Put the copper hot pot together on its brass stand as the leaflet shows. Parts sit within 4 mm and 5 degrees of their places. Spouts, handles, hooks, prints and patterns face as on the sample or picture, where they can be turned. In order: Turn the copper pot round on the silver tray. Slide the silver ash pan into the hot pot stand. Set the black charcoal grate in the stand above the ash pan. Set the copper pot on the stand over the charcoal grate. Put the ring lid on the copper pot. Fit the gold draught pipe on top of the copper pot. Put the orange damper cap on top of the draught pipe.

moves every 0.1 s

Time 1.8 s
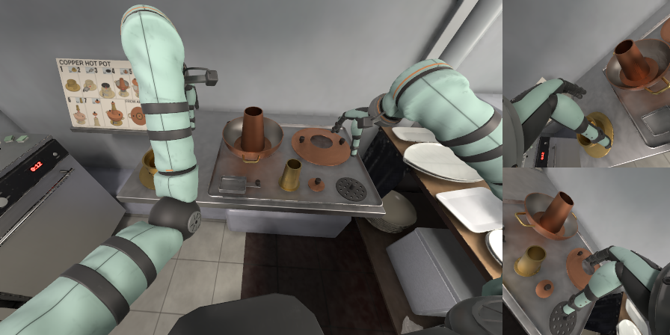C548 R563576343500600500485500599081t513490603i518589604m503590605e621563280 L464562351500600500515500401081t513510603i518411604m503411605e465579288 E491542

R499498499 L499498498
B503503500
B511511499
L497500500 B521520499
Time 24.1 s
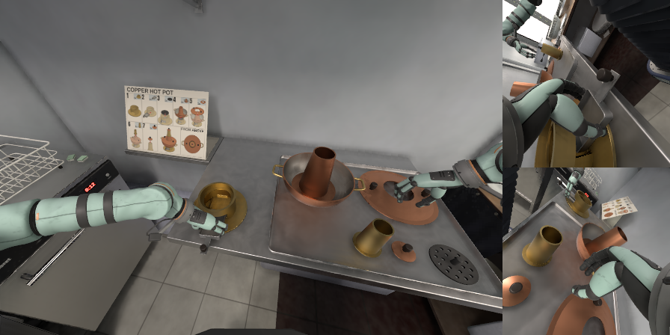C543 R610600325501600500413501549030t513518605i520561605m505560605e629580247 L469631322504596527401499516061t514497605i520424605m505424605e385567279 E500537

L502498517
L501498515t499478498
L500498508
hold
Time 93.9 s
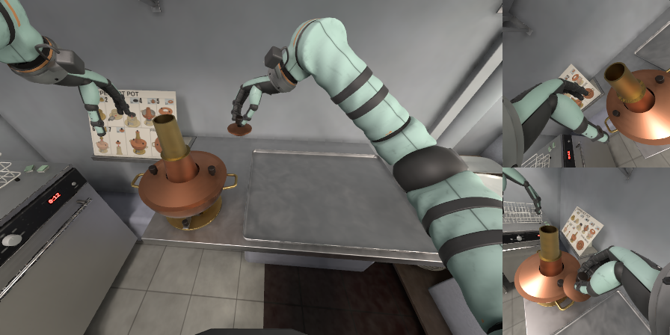C543 R491549346457586472446501584014t512526605i520551605m505553605e577554305 L429544334500600500504500400075t513505605i521418605m505417605e378527264 E500537

R450479502e453479508
R450480501
R449481501
R449482501
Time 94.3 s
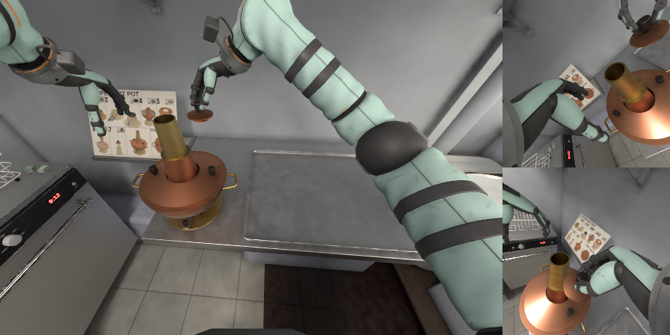C543 R468541348457586471446501584014t512526605i520551605m505553605e556544306 L429545334500600500504500400075t513505605i521418605m505417605e378527264 E500537

R451485501
R455488501
R467495500
R480502500
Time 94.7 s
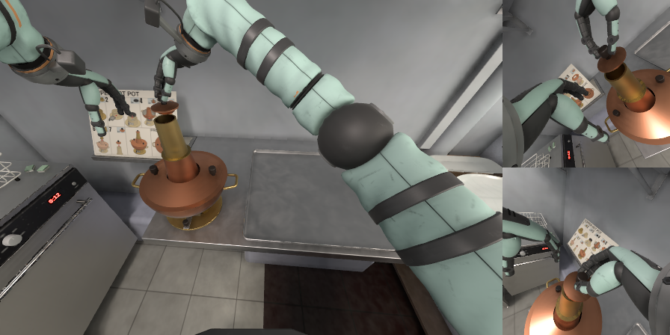C543 R451538348457586472446501584014t512526605i520551605m505553605e537535302 L429545334500600500504500400075t513505605i521418605m505417605e379527264 E500537

R492503500
hold
hold
hold
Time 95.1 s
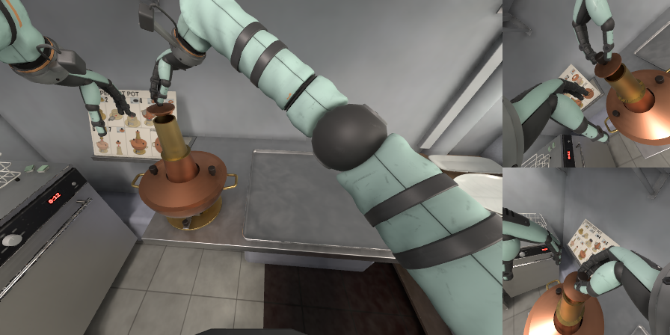C543 R449539349457586472446500584014t512526605i520551605m505553605e534535301 L429545334500600500504500400075t513505605i521418605m505417605e378527264 E500537

R501498498
hold
R501500497501500499500
R502504495502500498500
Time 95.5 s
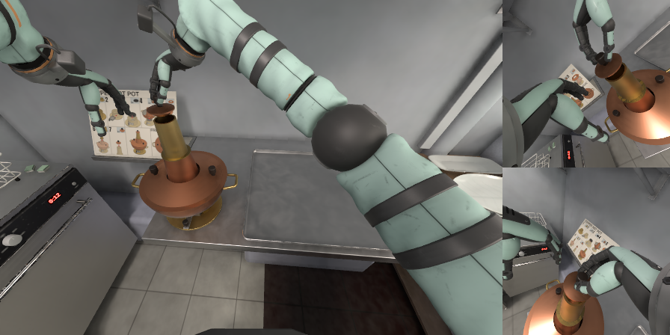C543 R449539348458586473446500584014t512526605i520551605m505553605e534535301 L429545334500600500504500400075t513505605i521418605m505417605e379527264 E500537

R502507494
R502507496501500499500
R502507498
R502507498
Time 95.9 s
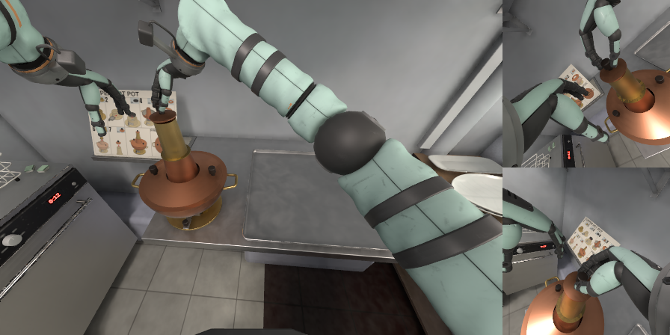C543 R449543347459587474446500584014t512526605i520551605m505553605e536538302 L429545334500600500504500400075t513505605i521418605m505417605e378527264 E500537

R502504498
hold
R501499499
hold
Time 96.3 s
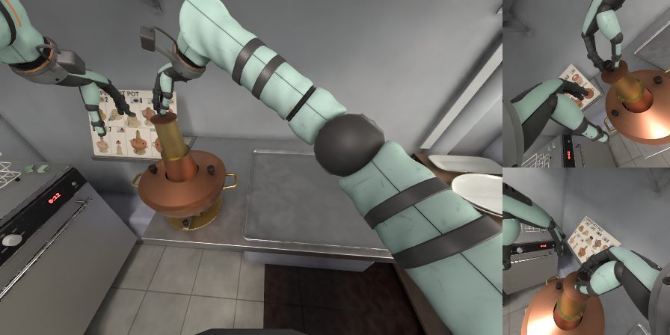C543 R449544347459587474446500584014t512526605i520551605m505553605e536539302 L429545334500600500504500400075t513505605i521418605m505417605e378527264 E500537

hold
hold
R502499498
R503499498
R503499498
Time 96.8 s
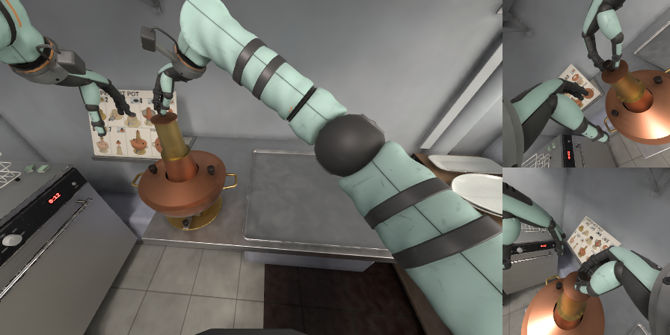C543 R449544347459587474446500584014t512526605i520551605m505553605e537539302 L429545334500600500504500400075t513505605i521418605m505417605e379527264 E500537

R503499498
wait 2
Rt501506499i499496499m500497500
R502498499t500502500i500499500m500499500
Rt500499500i500501500m500501500
R502497498t500499500i500501500
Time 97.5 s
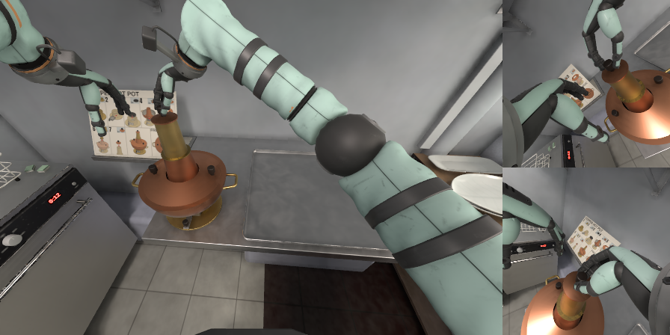C543 R450544347459587474446500584015t512525605i520552606m505553606e537539303 L429545334500600500504500400075t513505605i521418605m505417605e379527264 E500537

Rt500498500i500502500m500502500
R503496499t500497500i500502500m500503500
R505491500t500495500i500507500m500506500
R507485502t500490499i500511499m500510499
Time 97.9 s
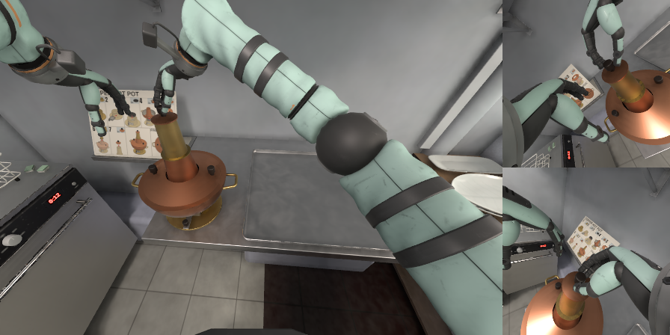C543 R451543348459587474446500584021t512522605i520555606m505557606e537538302 L429545334500600500504500400075t513505605i521418605m505417605e379527264 E500537

R509480503i500510499
R510479502m500506500
R513484499
R518490495
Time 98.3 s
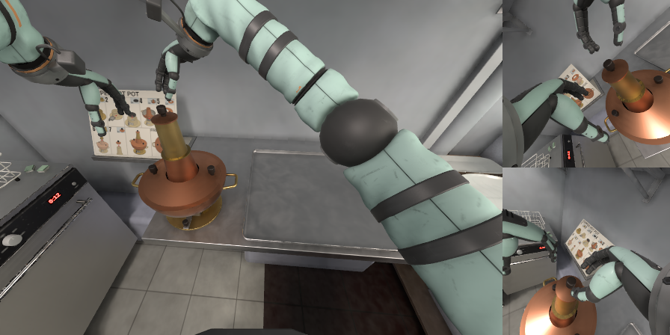C543 R455535349459587474446500584038t512514604i520565605m505565605e538533302 L429545334500600500504500400075t513505605i521418605m505417605e379527264 E500537

R529498491
R540503489
R548502490
R549500491
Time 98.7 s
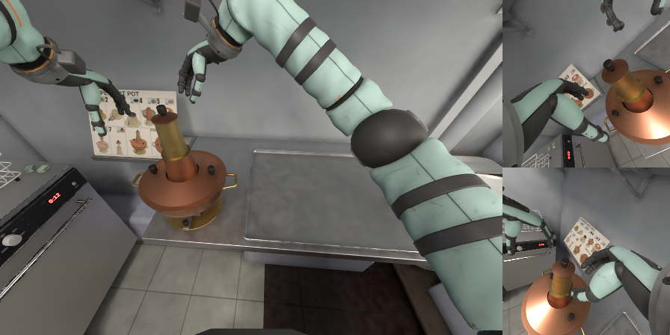C543 R470536346458587475447499585039t512514604i520565605m505565606e555539306 L429545334500600500504500400075t513505605i521418605m505417605e379527264 E500537

R540499492
R528498494
R514498496
hold
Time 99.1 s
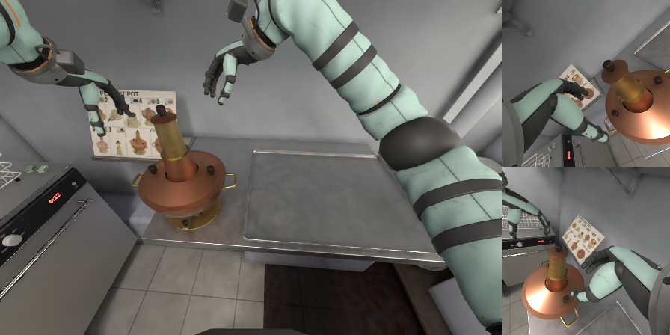C543 R482535344458587475446499584039t512513604i520565605m505565606e566542306 L429544334500600500504500400075t513505605i521418605m505417605e378527264 E500537

R501499499
hold
hold
hold
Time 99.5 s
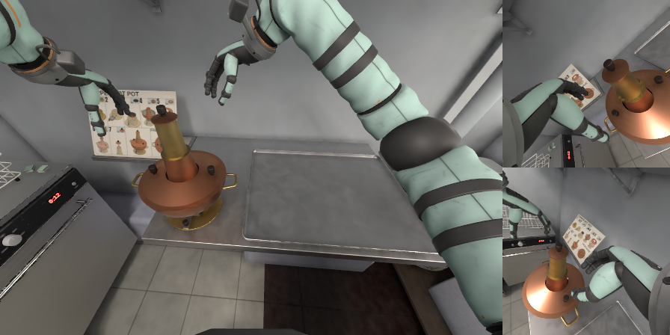C543 R482536344459587474446500584039t512513604i520565605m505565606e566541306 L429545334500600500504500400075t513505605i521418605m505417605e378527264 E500537

hold
hold
hold
hold
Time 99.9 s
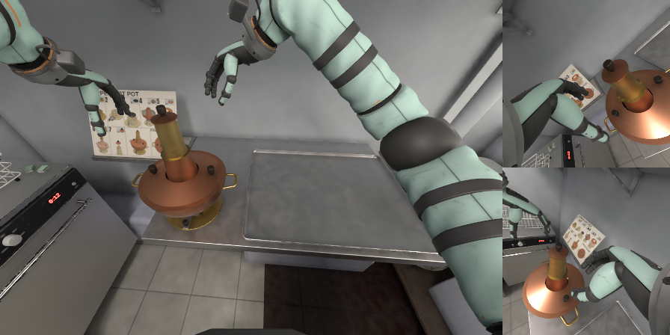C543 R482536344459587474446500584039t512513604i520565605m505565606e566541306 L429545334500600500504500400075t513505605i521418605m505417605e378527264 E500537

hold
hold
hold
hold
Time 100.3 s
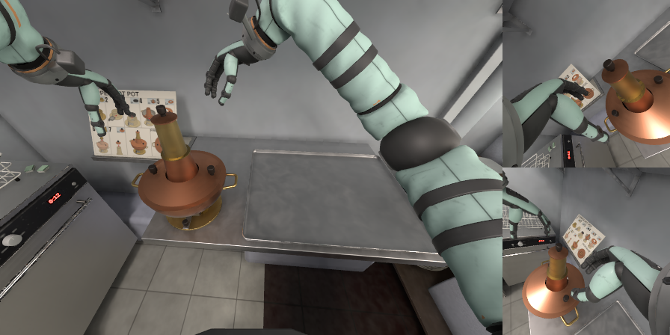C543 R482536344459587474446500584039t512513604i520565605m505565606e566541306 L429545334500600500504500400075t513505605i521418605m505417605e378527264 E500537

done
